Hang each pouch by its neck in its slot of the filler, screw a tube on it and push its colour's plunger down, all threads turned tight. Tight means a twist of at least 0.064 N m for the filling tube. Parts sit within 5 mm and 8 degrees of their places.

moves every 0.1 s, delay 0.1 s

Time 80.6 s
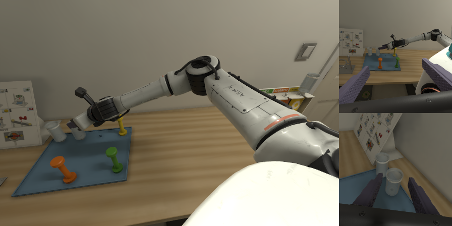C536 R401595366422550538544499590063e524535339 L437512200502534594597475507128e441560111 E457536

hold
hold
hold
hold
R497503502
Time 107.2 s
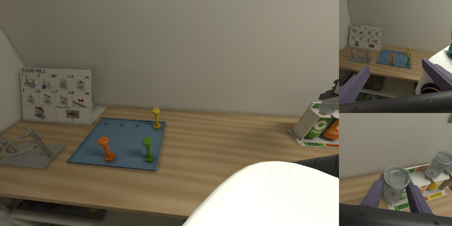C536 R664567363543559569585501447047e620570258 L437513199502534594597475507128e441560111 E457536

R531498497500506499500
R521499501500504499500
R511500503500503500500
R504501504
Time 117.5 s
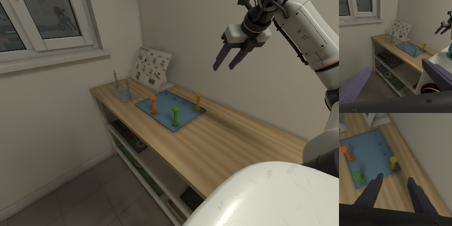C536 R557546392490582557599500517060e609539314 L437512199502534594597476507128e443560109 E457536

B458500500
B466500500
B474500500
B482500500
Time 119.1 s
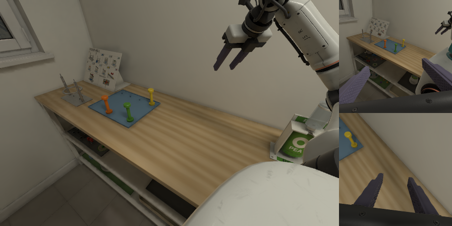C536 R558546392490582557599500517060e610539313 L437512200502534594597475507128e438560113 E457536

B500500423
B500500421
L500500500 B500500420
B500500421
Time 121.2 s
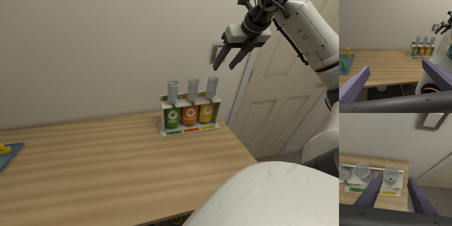C536 R557546392490582557599500517060e607539316 L437512200502534594597476507128e441560111 E457536

R499501501498500500504
R499503502495500499500
R498506504491500498500
R497508507488500498500
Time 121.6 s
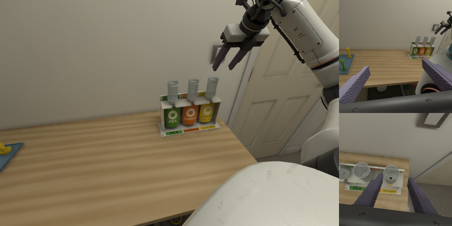C536 R556547393491586550599500517060e604537320 L437512200502534594597476507128e441560111 E457536

R496509508485500497500
R495510508483500496500
R495510507484500497500
R495510507485500497500e474482515
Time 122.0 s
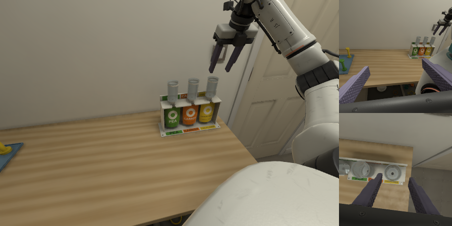C536 R554551396495596527598501517064e592534330 L437512200502534594597475507128e441560111 E457536

R496509507485500497500e475475511
R496508507485500497500e471472511
R497512506487500497500e472479510
R499516505491501497500e480490506
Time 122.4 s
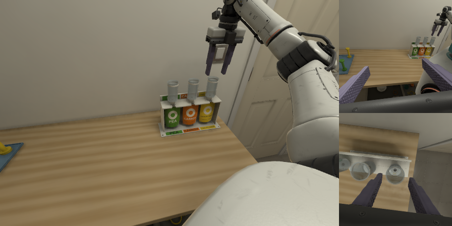C536 R552556399499600505598500518064e579523335 L437512200502534594597475507128e441560111 E457536

R500519503495501499500
R500520501498500500500
R500517500
R500512500500499500500
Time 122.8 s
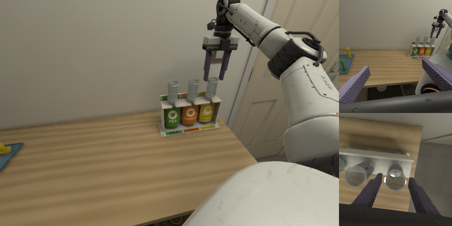C536 R552564400500600499599500517064e578524335 L437512200502534594597476507128e441560111 E457536

R500506500500484500500
R500502500500462500500
R500500500500449500500
R500499500500446500500
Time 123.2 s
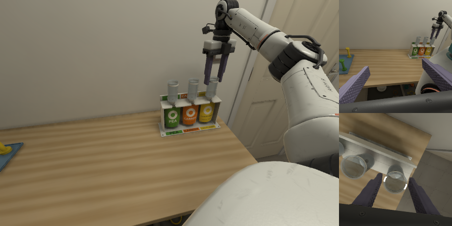C536 R552565400500600499579500561064e578525335 L437512200502534594597475507128e441560111 E457536

R500499501500445501500
R500500501500445501500
R500501500500446500500
R500500500500446500500
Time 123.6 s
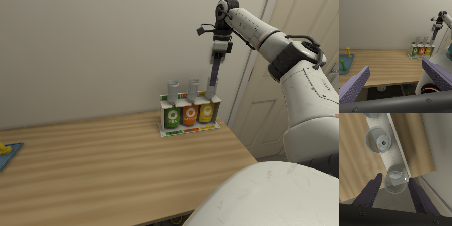C536 R552565400500600500509500600064e578526336 L437512200502534594597475507128e441560111 E457536

R500500500500445500500
R500500500500445500500e501498499
R500500500500446500500
R500500500500446500500
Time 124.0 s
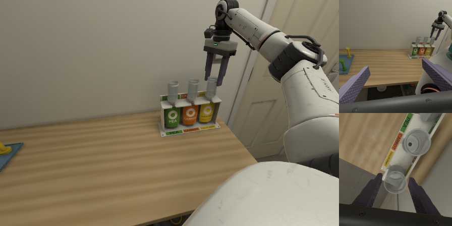C536 R552565400500600500432500574064e579525335 L437512200502534594597475507128e441560111 E457536

R500500500500445500500
R501500500500446500500
R501500500500462500500
R500500500500484500500
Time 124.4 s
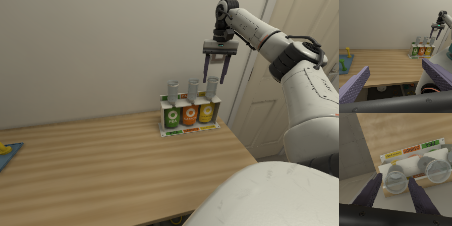C536 R552566400500600500401500514064e579526335 L437512200502534594597475507128e441560111 E457536

hold
hold
hold
R499499499500500500496
hold
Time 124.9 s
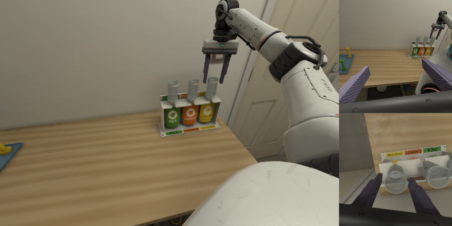C536 R552565400500600500400500506064e579526335 L437512200502534594597475507128e441560111 E457536

hold
hold
R500500501500500500496
hold
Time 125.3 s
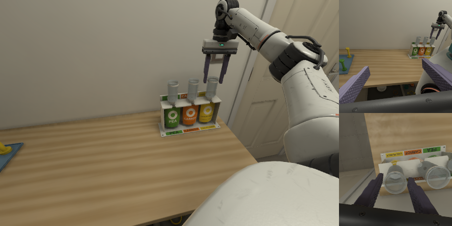C536 R552565400500600500400500506056e579526335 L437512200502534594597475507128e441560111 E457536

R500501500500500500496
hold
R500500500500500500496
hold
R500500500500504500496
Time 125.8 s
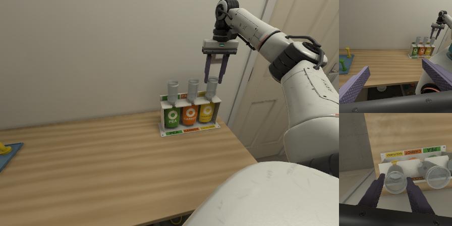C536 R552565400500600500400500506051e579526335 L437512200502534594597475507128e441560111 E457536

R500500500500523500500
R500501500500542500500e501498499
R499501500500551500500
R499501500500552500500
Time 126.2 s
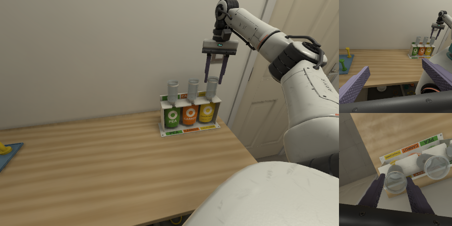C536 R552565400500600500412500548051e579525335 L437512200502534594597475507128e441560111 E457536

R500501500500552500500
R500502500500553501500
R500502500500553501500
R500502501500553500500
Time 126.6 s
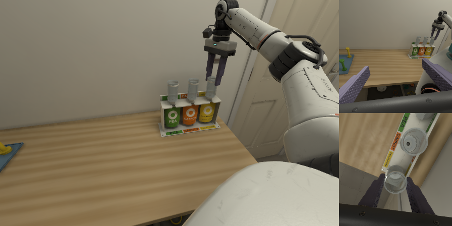C536 R552565400500600500473500596051e579526335 L437512200502534594597475507128e441560111 E457536

R500502501500553500500
R500502500500553500500e502498499
R501502500500553500500
R501502500500553500500
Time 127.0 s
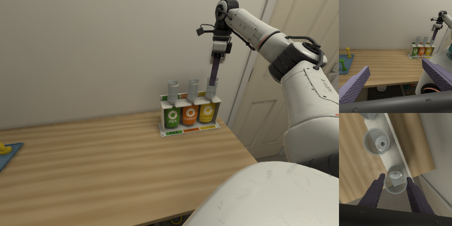C536 R552566400500600501551500586051e579525335 L437512200502534594597475507128e441560111 E457536

R500502500500553500500
R500502500499553500500
R500502500499553501500
R500502500500552500500
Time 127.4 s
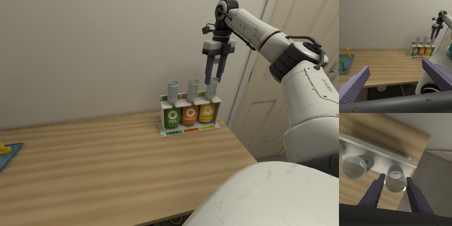C536 R552566400500600500597500523051e579526336 L437512200502534594597476507128e441560111 E457536

R500501500500552500500
R500501500500553500500
R500501500500553501500
R499501500500553500500e500498500
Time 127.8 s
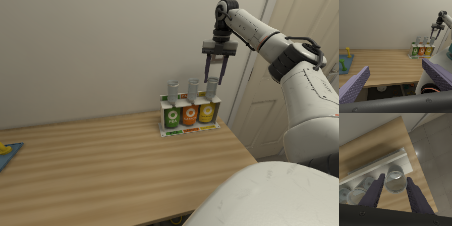C536 R552566400500600500584500447051e579526335 L437512200502534594597475507128e441560111 E457536

R499501501500553500500
R500501501500553500500
R500501501500553500500
R500501500500553500500
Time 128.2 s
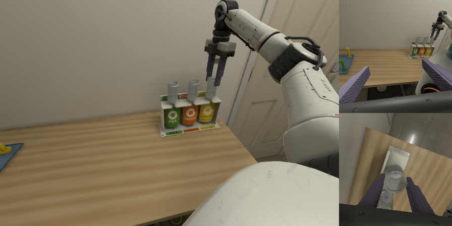C536 R552566400500600500520500402051e579526336 L437512200502534594597475507128e441560111 E457536

R500501500500552500500
R500501500500549500511
R500501500500531500500
hold
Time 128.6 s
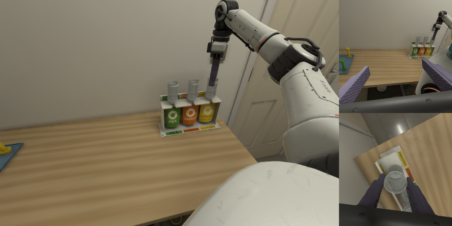C536 R552566400500600500449500414051e579527336 L437512200502534594597476507128e441560111 E457536

hold
R500501500500500500500
hold
R500500500500496500500
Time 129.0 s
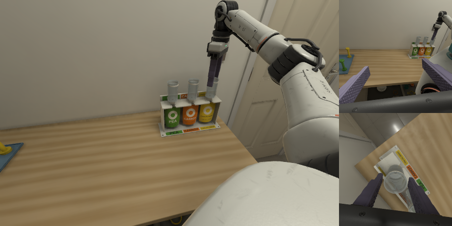C536 R552566400500600500446500416062e579527336 L437512200502534594597475507128e441560111 E457536

R500500500500478500500e501496499
R500500500500458500500
R499499500500449500500
R500500500500447500500
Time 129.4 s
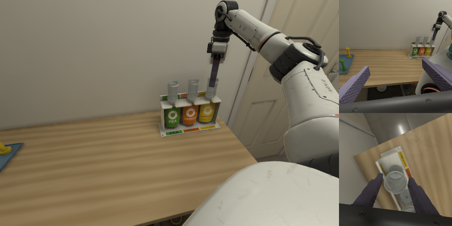C536 R552566400500600500486500401062e579526335 L437512200502534594597475507128e441560111 E457536

R500500500500447500500
R501500500500447500500
R500500500500447500500
R500500500500447500500
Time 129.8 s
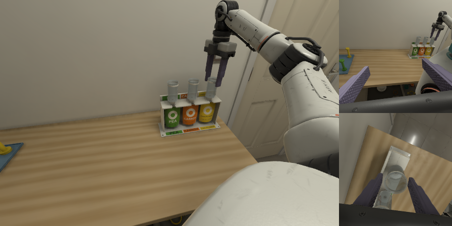C536 R552566400500600500561500421062e579526335 L437512200502534594597475507128e441560111 E457536

R500500500500447500500
R500500500500448500500
R500500500500448500500
R500500500500447500500e500496500
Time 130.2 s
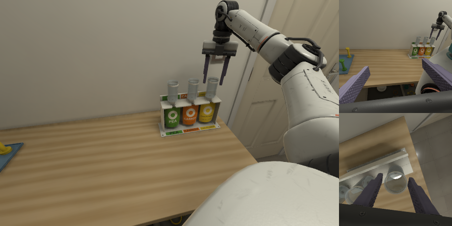C536 R552566400500600500599500489062e579527335 L437512200502534594597475507128e441560111 E457536

R500500500500447500500
R500500500500447500500
R500500500500447500500
R500500500500447500500
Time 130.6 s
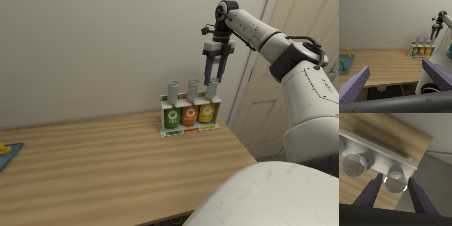C536 R552566400500600500577500564062e579526335 L437512200502534594597475507128e441560111 E457536

R500500500500448500500
R500500500500448500500
R500500500500447500500
R500500500500447500500
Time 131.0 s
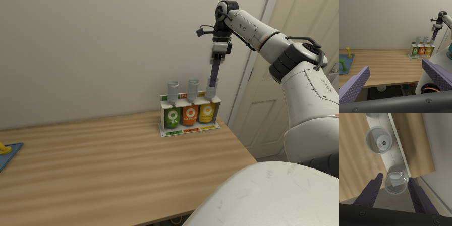C536 R552566400500600500507500600062e579526335 L437512200502534594597475507128e441560111 E457536

R500500500500447500500
R500500500500447500500e500497500
R500500500500448500500
R500500500500448500500
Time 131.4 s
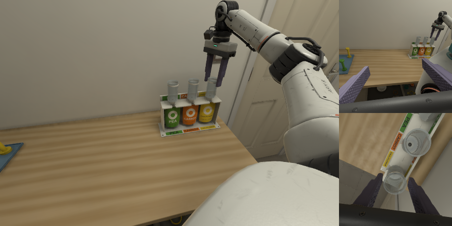C536 R552566400500600500433500574062e579526335 L437512200502534594597475507128e441560111 E457536

R500500500500447500500
R500500500500451500500
R500500500500469500500
hold
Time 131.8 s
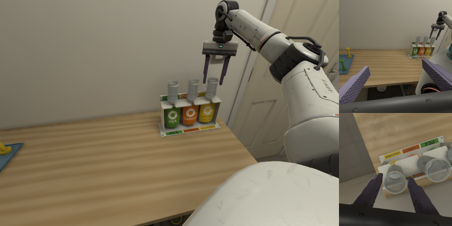C536 R552566400499600500401499511062e579526335 L437512200502534594597475507128e441560111 E457536

hold
hold
R500500500500500499496
hold
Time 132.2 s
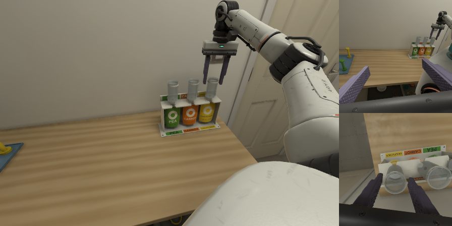C536 R552566400500600500400500507062e579526335 L437512200502534594597476507128e441560111 E457536

R500500500500500500500
hold
R500500500500500500496
R500500500
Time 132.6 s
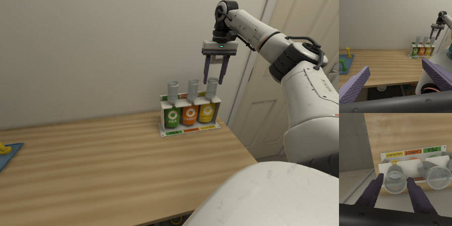C536 R552566400500600500400500506054e579526335 L437512200502534594597476507128e441560111 E457536

R500500500500500500496
hold
R500500500500500500496
hold
R500500500500512500500
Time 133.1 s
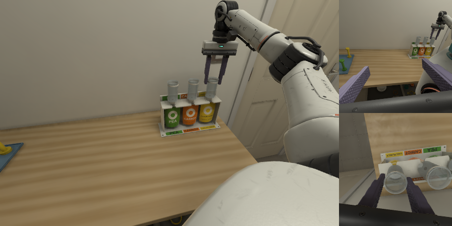C536 R552566400500600500400500506051e579526335 L437512200502534594597475507128e441560111 E457536

R500500500500534500500
R500500500500548500500
R500500500500552500500e501498498
R500500500500553500500
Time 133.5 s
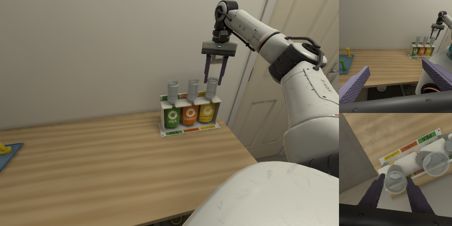C536 R552566400500600500417500556051e579526335 L437512200502534594597476507128e441560111 E457536

R500500500500553500500
R500500500500552500500
R500500500500552500500
R500500500500553500500
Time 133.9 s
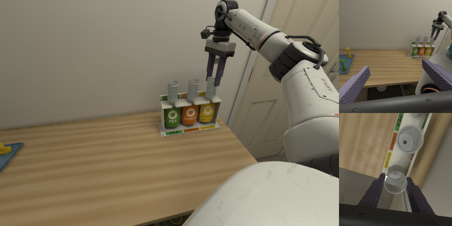C536 R552566400500600500483500598051e579526335 L437512200502534594597475507128e441560111 E457536

R500500499500553500500
R500501499500553500500
R500501500500553500500
R500501500500553501500e502498499
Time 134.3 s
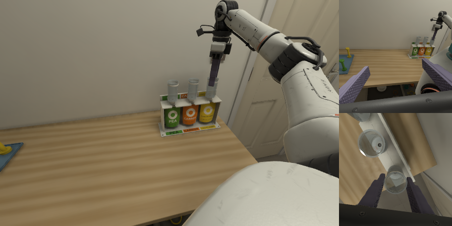C536 R552566400500600500559500581051e579526336 L437512200502534594597475507128e441560111 E457536

R499501500500553501500
R499500500500552500500
R499500500500552500500
R499500500500553501500
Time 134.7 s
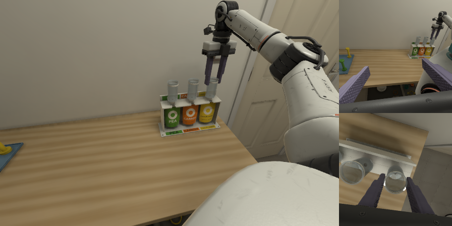C536 R552567400500600500597500524051e579526335 L437512200502534594597476507128e441560111 E457536

R499500500500553501500
R500501500500553501500
R499501500500553500500
R500501500500553500500
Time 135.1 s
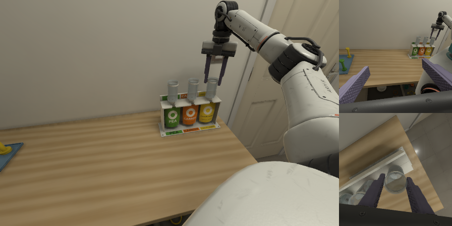C536 R552567400500600500579500438051e579527336 L437512200502534594597475507128e441560111 E457536

R500501500500553500500e502498498
R500501500500553500500
R500501500500553500500
R500500500500553500500
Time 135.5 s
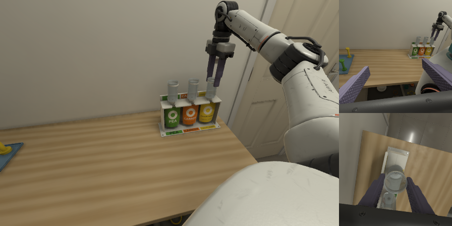C536 R552567400500600500511500401050e579526335 L437512200502534594597475507128e441560111 E457536

R501500500500554500500
R500500500500542500500
R500500500500520500500
hold
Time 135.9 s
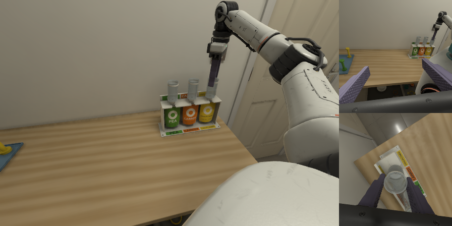C536 R552567400500600500447500415051e579527335 L437512200502534594597476507128e441560111 E457536

hold
R500500500500501500511
hold
hold
hold
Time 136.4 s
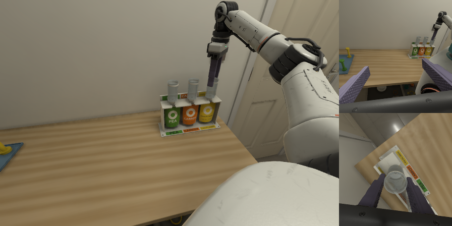C536 R552567400500600500446500416062e579527335 L437512200502534594597475507128e441560111 E457536

hold
hold
R500500500500478500500
R500500500500456500500
R500500500500449500500
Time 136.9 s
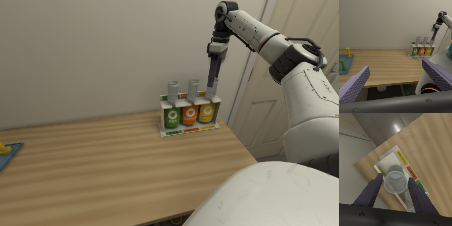C536 R552567400500600500466500406062e579527335 L437512200502534594597475507128e441560111 E457536

R500500500500448500500
R500500500500448500500e501497499
R500500500500448500500
R500499500500448500500
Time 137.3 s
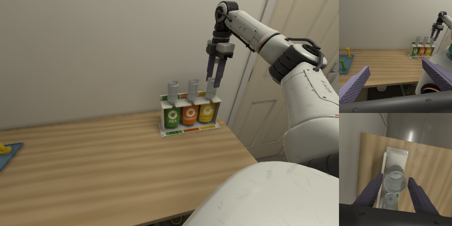C536 R552567400500600500543500410062e580526335 L437512200502534594597475507128e441560111 E457536

R500500500500448500500
R500501500500448500500
R500500500500449500500
R500500500500449500500
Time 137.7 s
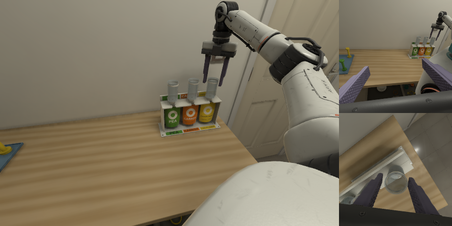C536 R552567400500600500594500467062e579526335 L437512200502534594597475507128e441560111 E457536

R500500500500448500500
R500500500500448500500
R500500500500448500500
R500500500500448500500e501497499
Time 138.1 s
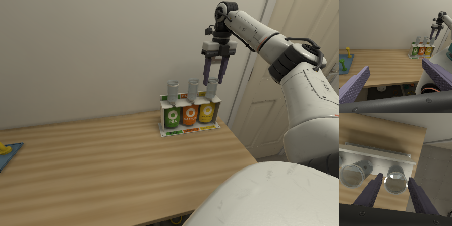C536 R552567400500600500590500543062e579527335 L437512200502534594597475507128e441560111 E457536

R500500500500448500500
R500499500500448500500
R500500500500449500500
R500500500500449500500
